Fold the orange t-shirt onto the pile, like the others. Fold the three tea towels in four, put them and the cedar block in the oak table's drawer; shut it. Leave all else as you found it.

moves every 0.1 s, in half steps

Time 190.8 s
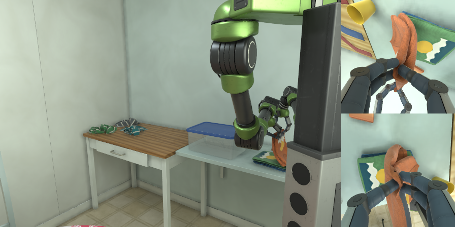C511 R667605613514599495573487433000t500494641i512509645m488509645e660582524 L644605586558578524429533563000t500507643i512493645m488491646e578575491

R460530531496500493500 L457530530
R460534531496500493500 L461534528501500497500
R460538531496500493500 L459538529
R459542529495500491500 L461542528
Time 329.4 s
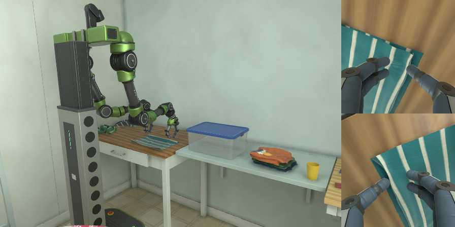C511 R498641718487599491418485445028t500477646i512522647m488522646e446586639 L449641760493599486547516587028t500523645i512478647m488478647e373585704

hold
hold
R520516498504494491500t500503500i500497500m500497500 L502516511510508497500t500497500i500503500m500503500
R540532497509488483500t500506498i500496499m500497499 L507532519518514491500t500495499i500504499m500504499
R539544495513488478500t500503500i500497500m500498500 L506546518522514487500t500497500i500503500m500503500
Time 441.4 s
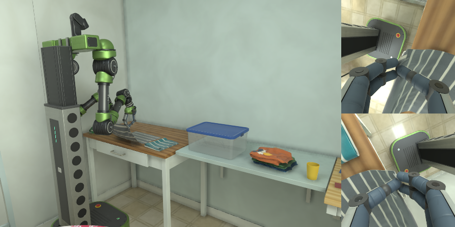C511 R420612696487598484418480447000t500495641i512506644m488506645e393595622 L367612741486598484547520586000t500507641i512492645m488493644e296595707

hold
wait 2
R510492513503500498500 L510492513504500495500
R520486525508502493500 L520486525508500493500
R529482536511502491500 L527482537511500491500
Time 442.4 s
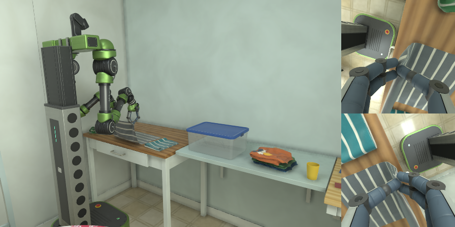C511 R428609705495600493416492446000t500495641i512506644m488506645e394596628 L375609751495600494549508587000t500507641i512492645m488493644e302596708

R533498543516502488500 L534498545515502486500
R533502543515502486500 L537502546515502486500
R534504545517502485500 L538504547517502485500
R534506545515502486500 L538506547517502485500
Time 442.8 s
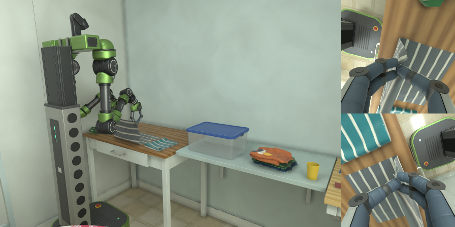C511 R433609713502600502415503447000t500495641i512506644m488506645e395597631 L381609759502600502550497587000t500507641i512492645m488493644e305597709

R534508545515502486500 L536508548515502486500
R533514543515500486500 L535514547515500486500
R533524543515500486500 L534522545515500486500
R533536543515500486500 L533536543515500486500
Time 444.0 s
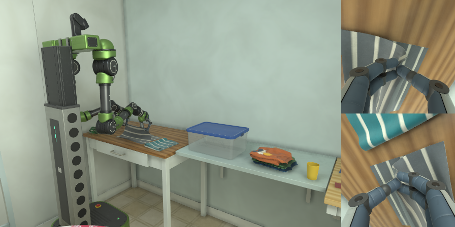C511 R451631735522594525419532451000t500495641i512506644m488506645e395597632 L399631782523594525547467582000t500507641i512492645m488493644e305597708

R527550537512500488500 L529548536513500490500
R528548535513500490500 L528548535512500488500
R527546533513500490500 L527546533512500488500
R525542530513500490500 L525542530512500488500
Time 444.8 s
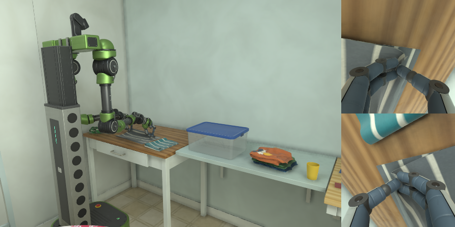C511 R459644745532588535423546456000t500495641i512506644m488507645e397597637 L407645792532588535542453578000t500507641i512492645m488493644e310597711

R514520515 L514518515
R509512511505500497500 L509510511503500498500
hold
R500500500502500499500 L500500500502500499500
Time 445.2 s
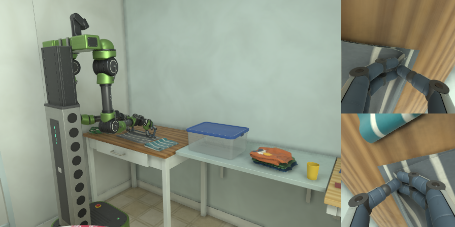C511 R461647747533587537424548457000t500495641i512506644m488507645e397597639 L409647794533587537542451577000t500507641i512492645m488493644e312597712

hold
hold
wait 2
R496500493 L503500505
R492500486 L506498510
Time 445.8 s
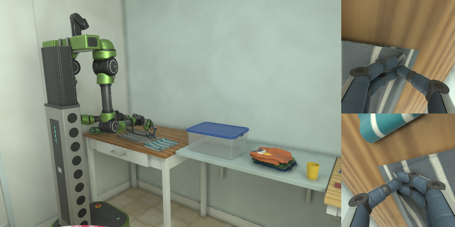C511 R461647747534587537424548457000t500495641i512506644m488507645e397597639 L409647794534587537542451577000t500507641i512492645m488493644e312597712

R489500481 L510498513
R489498481 L510498513
R492498486 L508498509
hold
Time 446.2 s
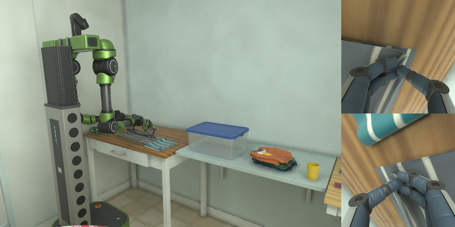C511 R459647744534587537424548457000t500495641i512506644m488507645e396597636 L411647796534587537541451577000t500507641i512492645m488493644e314597713

hold
hold
hold
R505498504
R511498510
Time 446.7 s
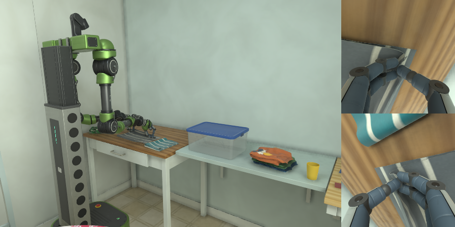C511 R459647745534587537424548457000t500495641i512506644m488507645e396597636 L411647797534587537541451577000t500507641i512492645m488493644e314597714

R513498513 L500500500
R513500513 L501500502t500484492
R512496512t500510496i500491496m500490496 L503496505t500489495i500511495m500510496
R512494509t500497502i500502500m500501500 L504492507t500501501i500500499m500499500
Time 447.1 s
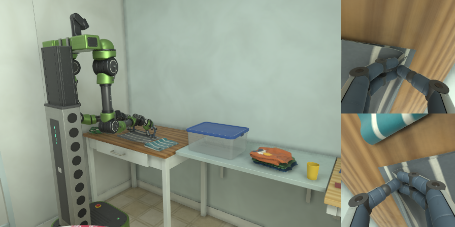C511 R461646747534587537424548457000t500495641i512507645m488507645e397597639 L412647797534587537542451577000t500507641i512492645m488493644e315597714

R510492506t500489504i500509502m500508502 L503490510t500509504i500493502m500492503
R508494502t500487504i500509502m500509501 L502492508t500512504i500491502m500490502
R507494503t500485503i500511501m500512501 L504494507t500514504i500489502m500488502
R507494503t500493502i500505501m500506501 L503494505t500507502i500494501m500494501
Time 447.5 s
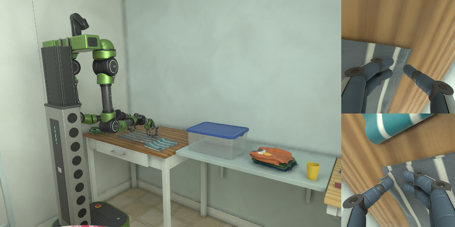C511 R463646748534587537424548457018t500481645i512517646m488517646e398597640 L412645799534587537541451577019t500519646i512483647m488482647e316597715

R504494502t500494500i500506500m500506500 L503494505t500505500i500495500m500495500
R504492502m500503500 L500494504
R500484500t500498500 L500486500
R498472497 L498474497
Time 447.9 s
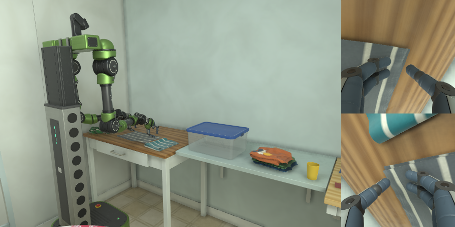C511 R464644748534587537424548457026t500478645i512521646m488521646e398597641 L413644799534587537541451577025t500522645i512479647m488479646e317597715

R497456495 L497456495
R497448495 L495448496
R496458498 L495456496
R498476497
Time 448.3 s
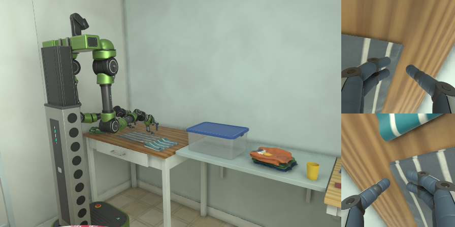C511 R463637748534586537424548457026t500478646i512521646m488521646e398597640 L412637799534587537541451577026t500522645i512479647m488479646e316597715

hold
hold
hold
R480490491524510528500 L496490512475484478500
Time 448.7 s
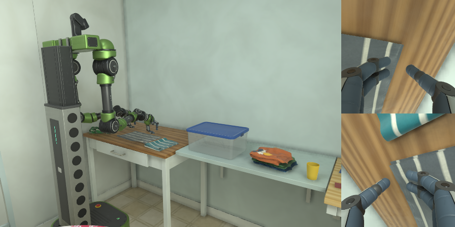C511 R463636748533587537423548457026t500478646i512521646m488521646e398597640 L412636799534587537541451577026t500522645i512479647m488479646e316597714

R461480481546522554500 L489480525448470456500
R445474475564532576500 L485474537429456440500
R438472474568536583500 L483474538423450434500i500499500
R437476477567538585500 L484478535424446436500
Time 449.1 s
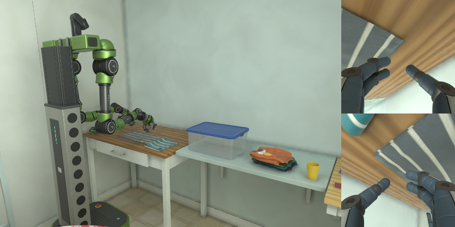C511 R454633745508578562404522485026t500478646i512521646m488521646e393597632 L411633804556582515508477597026t500522645i512479647m488479646e318597717

R437480480565542585500 L485482533423442437500
R437484484561544587500 L487486529424440439500
R435486485557546587500 L488486526425438440500
R437490489555548588500 L490488522427436444500
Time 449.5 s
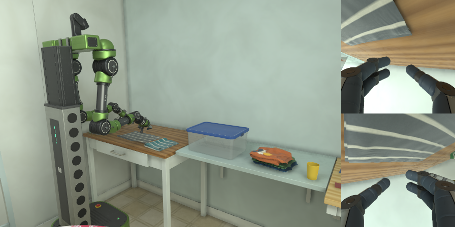C511 R443630743494552585404474509026t500478646i512521646m488521646e388595623 L409630809578562506474524594026t500522645i512478647m488479646e319597719

R437492491551550589500 L491492520426434446500
R437494496546552589500 L493494516425432449500
R436494499543554588500t500499500i500501500m500501500 L494494513426432451500t500501500m500499500
R438496505539556589500 L496496509427430455500
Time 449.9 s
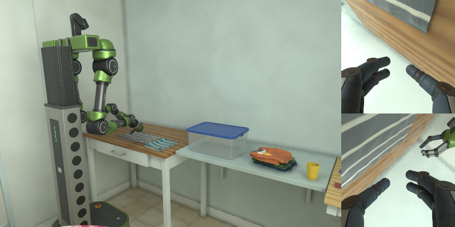C511 R433628743503526597434428521027t500477646i512521646m488521647e386592614 L408629812590541517458568560027t500523645i512478647m488479646e319597720

R437498507537558590500 L496498505428428457500
R440498513533558590500 L497498502427426460500
R442498516527560589500 L500498500427426464500
R444498519523560589500 L501498497427424467500
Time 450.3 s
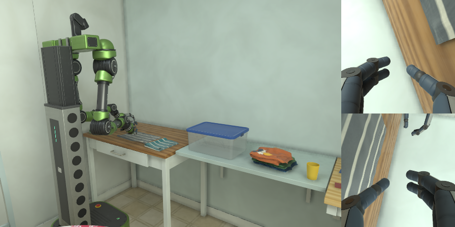C511 R424627745526515595485403519028t500477646i512522646m488522647e392592610 L408628813586533539461592508028t500523645i512478647m488478647e318597718

R444500524518562589500 L502500496427424471500
R445504526513562588500 L504502495426424474500
R446506530508564588500 L504504495427424479500
R444508531503564587500 L505508492426424481500
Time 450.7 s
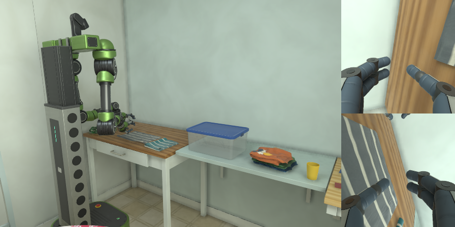C511 R416628749549527583538408507028t500477646i512522646m488522647e399594617 L409629813570542558483589457028t500523645i512478647m488478647e319597720

R443510534500566586500 L507510491426424486500
R442514535495566585500 L508514490426424489500
R443516537492566584500i500501500m500501500 L510516489424426494500t500501500i500499500m500499500
R442518539487566583500 L512518488425428499500
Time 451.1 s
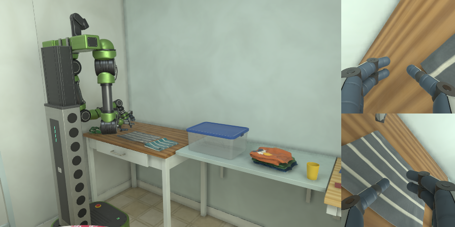C511 R407632755557554562576436486028t500477646i512522646m488522647e400597631 L410632811547564561514562423028t500523645i512478647m488478647e324596725

R443522541481566581500 L512520488424428501500
R444524543476564580500 L513524487424430506500
R445526545473564579500 L513526487425432507500
R446530546467564578500 L514528485426434512500
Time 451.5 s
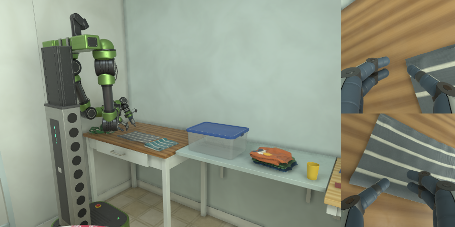C511 R397637762543584533587471462029t500477646i512523647m488523647e397597649 L412637809523588542546528416029t500524645i512477647m488477647e333593735

R447532548464564575500t500499500 L515530482425436515500
R446536551459562571500 L516534481423438520500
R450534549457558565500 L516534481426444521500
R463524536468542547500 L511522484446460516500
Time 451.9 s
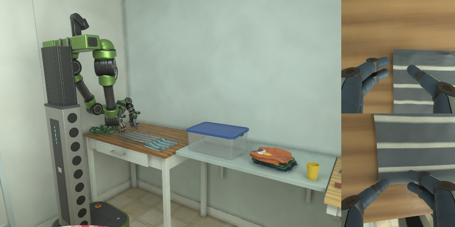C511 R388643770512599501577492436030t500476646i512523647m488523647e397593669 L414643806504600506571501430030t500524645i512477647m488477647e342587747

hold
L500500493
hold
hold
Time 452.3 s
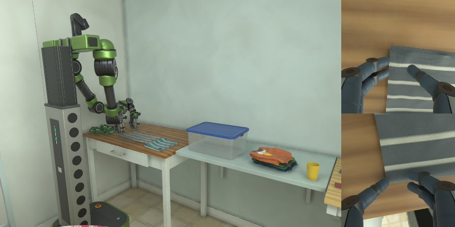C511 R386644771504600496573494432030t500476646i512523647m488523647e398591675 L414644804502600498575497434030t500524645i512477647m488477647e345585750

hold
hold
hold
R502500499 L502500499
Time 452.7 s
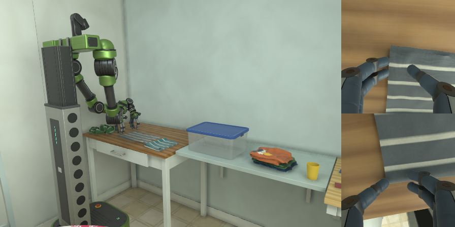C511 R386644771504600496573494432030t500476646i512523647m488523647e398591675 L414644805502600498575497434030t500524645i512477647m488477647e345585750

R502500499 L502500499
hold
R502500499
hold
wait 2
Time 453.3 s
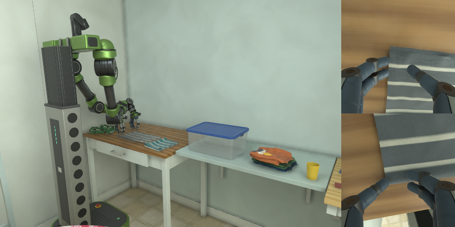C511 R387644771504600496573494432030t500476646i512523647m488523647e398591675 L414644805502600498575497434030t500524645i512477647m488477647e345585750

R497512499 L499512498
R494526501 L499524498
R494534501 L499534498
R497532502 L501532497
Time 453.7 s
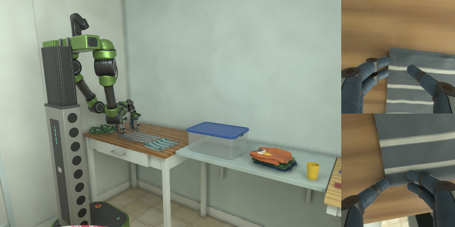C511 R386648772505600496573494432030t500476646i512523647m488523647e398591675 L414648805502600498575497434030t500524645i512477647m488477647e345585751

R499526498 L501526497
R499520498 L501520497
R499514498 L501512497
L499508498
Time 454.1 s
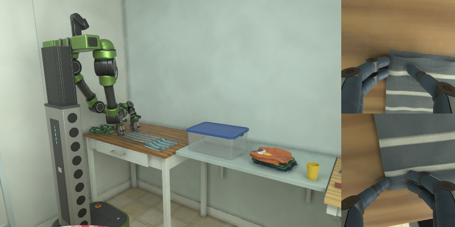C511 R386651772504600496573494432029t500477645i512523647m488523647e398591675 L415651805502600498575497434029t500524645i512477647m488477647e346584751

R501510497t500499500
L499506498
Li500499500
hold
Rt500497501
Lt500501501
Rt500502500i500497499m500496499 Lt500496499i500503499m500503499
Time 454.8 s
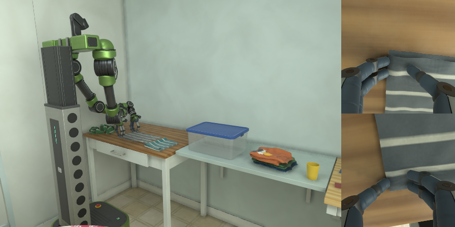C511 R386651772504600497573495432028t500477645i512523646m488523647e398591676 L415651805503600498575497434029t500523645i512477646m488477646e346584751

R503508493t500513496i500489497m500489497 L500506496t500486495i500511497m500511497
Rt500522491i500482494m500482494 Lt500477490i500518494m500518494
R505506492496500498500t500523490i500481493m500482493 L501504495t500477490i500519494m500519494
R503502493t500517493i500485495m500485495 L501500495500500500500t500484493i500515495m500515495
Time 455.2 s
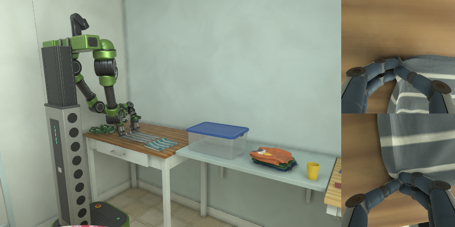C511 R386652772505600496573494432000t500495638i512508642m488508642e398591675 L415652805502600498575497434000t500505638i512492642m488490642e346584751

R503498493498500497500t500509497 L503498493t500491497
Rt500509497i500490498m500490497 L503498493499500498500t500490496i500510497m500511496
R503500493498500497500t500510496m500489496 Lt500489496m500512496
Rt500511495i500489496m500488496 L502500496t500488495i500511496m500513495
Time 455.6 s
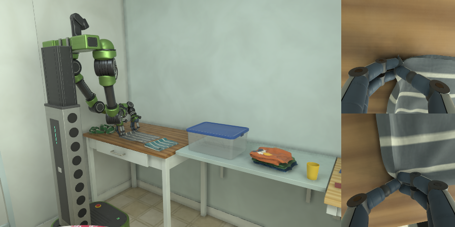C511 R387652771506600495573492432000t500495640i512507643m488507643e398591675 L415652804503600498575496434000t500505640i512493643m488491644e346584751

R504500495496500498500t500512494i500488495m500488495 L502500496499500498500i500511495
Rt500513494m500487495 L504500495t500487494i500512495m500514494
R503500493i500488495 L504500495
R503498493m500487494 L504500495i500513494m500515494
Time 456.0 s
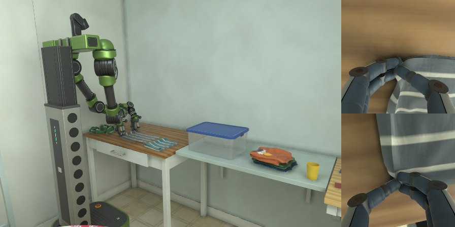C511 R387652771507600493573490432000t500495640i512507643m488507644e398591676 L416652804504600497575495434000t500504640i512493644m488491644e346584751

R503498493t500514493i500487495 L504498495t500487493
Rm500486494
Lt500486493
Rt500515492i500487494 Li500513494m500515493
Ri500486494m500486493
hold
Li500514494m500516493
